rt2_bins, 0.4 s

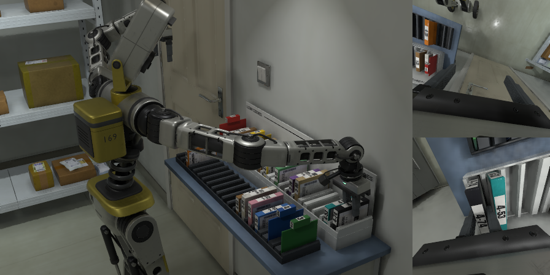R 455 -631 114, 14 -2 -99, 13 99 0, 25. L 380 360 396, 0 0 -100, 0 100 0, 110. Base. Camera -590 -1447 941, 50 76 -41, 83 -56 -3

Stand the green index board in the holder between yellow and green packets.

0 128 128 140 128 128 128 198 128 128 128 128 128 128 0 128 128 128
